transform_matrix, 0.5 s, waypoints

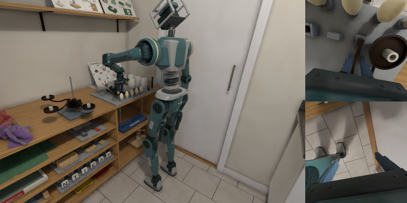R 83 -329 482, 0 0 -100, 0 -100 0, 110. L 485 114 846, -1 0 -100, -8 100 0, 25. Base. Camera -727 1040 1421, 60 -69 -41, -74 -67 5
right matrix: 1.000 0.004 0.003 0.083 0.004 -1.000 -0.003 -0.329 0.003 0.003 -1.000 0.482; gripper: 0.110
left matrix: -0.997 -0.081 -0.007 0.485 -0.081 0.997 -0.001 0.114 0.007 0.000 -1.000 0.846; gripper: 0.025
base: 0.000 0.000 0.000

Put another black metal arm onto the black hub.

right matrix: 1.000 0.004 0.004 0.083 0.004 -1.000 -0.003 -0.329 0.004 0.003 -1.000 0.482
left matrix: -0.997 -0.080 -0.005 0.485 -0.080 0.997 -0.002 0.113 0.005 -0.002 -1.000 0.835
